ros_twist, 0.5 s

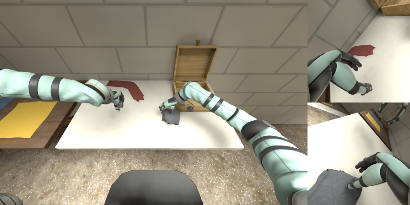R 479 -84 914, 0 0 -100, 10 99 0, 40, tips 13 19 108, 19 72 108, 3 72 108. L 451 174 1014, 0 0 -100, -100 9 0, 45, tips 13 -11 104, 17 -68 105, 3 -69 105. Base. Head 0 45. Camera 111 0 1426, 65 0 -76, 0 -100 0

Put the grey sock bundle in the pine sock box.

right_twist: {linear: {x: -0.003, y: -0.013, z: 0.023}, angular: {x: 0.00, y: -0.01, z: -1.04}}
right_gripper: {position: 0.081}
right_thumb: {thumb_x: 0.000, thumb_y: -0.005, thumb_z: -0.001}
right_index: {index_x: -0.001, index_y: 0.005, index_z: -0.001}
right_middle: {middle_x: 0.000, middle_y: 0.004, middle_z: -0.001}
left_twist: {linear: {x: 0.000, y: 0.000, z: 0.000}, angular: {x: 0.00, y: 0.00, z: 0.00}}
left_gripper: {position: 0.045}
left_thumb: {thumb_x: 0.000, thumb_y: 0.000, thumb_z: 0.000}
left_index: {index_x: 0.000, index_y: 0.000, index_z: 0.000}
left_middle: {middle_x: 0.000, middle_y: 0.000, middle_z: 0.000}
cmd_vel: {linear: {x: 0.000, y: 0.000}, angular: {z: 0.000}}
head: {pan: 0.00, tilt: 0.00}
